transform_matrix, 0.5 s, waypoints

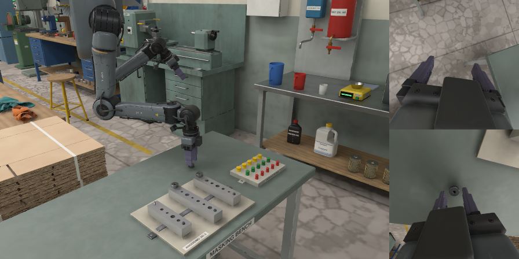R 323 -399 857, 0 0 -100, -62 -79 0, 40. L 430 202 1084, 57 0 -82, 0 -100 0, 94. Base. Camera 11 -1596 1526, 24 89 -39, 96 -27 -2
right matrix: 0.785 -0.619 0.002 0.323 -0.619 -0.785 0.000 -0.399 0.002 -0.001 -1.000 0.857; gripper: 0.040
left matrix: 0.825 0.004 0.565 0.430 0.002 -1.000 0.004 0.202 0.565 -0.002 -0.825 1.084; gripper: 0.094
base: 0.000 0.000 0.000

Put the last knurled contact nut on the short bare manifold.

right matrix: 0.778 -0.628 -0.004 0.323 -0.628 -0.778 0.002 -0.399 -0.004 0.001 -1.000 0.835
left matrix: 0.825 0.004 0.565 0.430 0.002 -1.000 0.004 0.202 0.565 -0.002 -0.825 1.085
